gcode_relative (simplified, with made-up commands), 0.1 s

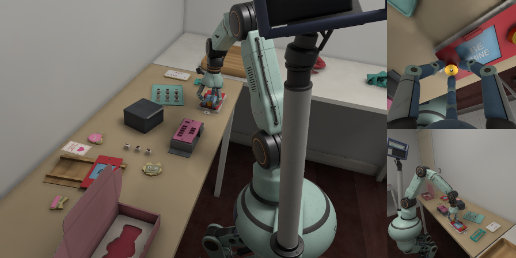R 262 -390 891, 0 0 -100, -87 -48 0, 34, tips 0 -25 147, 21 13 146, -22 13 146. Base. Camera 16 793 1595, 21 -79 -58, -95 -30 7

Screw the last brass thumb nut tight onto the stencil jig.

G91 G1 X0.0 Y0.0 Z0.0 A0.0 B0.0 C0.0 S28.3
M100 (thumb) 0.0 5.1 0.0
M100 (index) -4.3 -3.1 -0.1
M100 (middle) 4.1 -3.2 0.0
